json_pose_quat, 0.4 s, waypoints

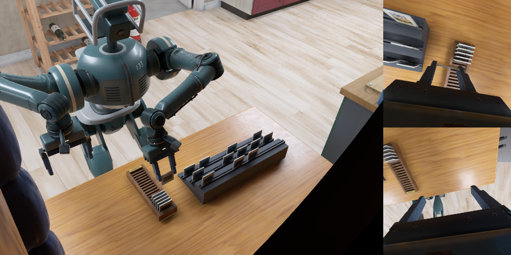R 394 -326 1006, 0 0 -100, 0 -100 0, 110. L 495 -54 879, 34 1 -94, 1 -100 0, 49. Base. Camera 1162 -457 1772, -60 45 -66, 58 82 3
{"right": {"position": [0.394, -0.326, 1.006], "rotation": [0.001, 1.000, 0.000, 0.000], "gripper": 0.110}, "left": {"position": [0.495, -0.054, 0.879], "rotation": [0.002, -0.985, -0.006, -0.171], "gripper": 0.049}, "base": [0.000, 0.000, 0.000]}

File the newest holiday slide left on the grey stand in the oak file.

{"right": {"position": [0.394, -0.326, 1.005], "rotation": [0.000, 1.000, 0.000, 0.000]}, "left": {"position": [0.500, -0.101, 0.878], "rotation": [0.000, -0.984, -0.002, -0.176], "gripper": 0.044}}
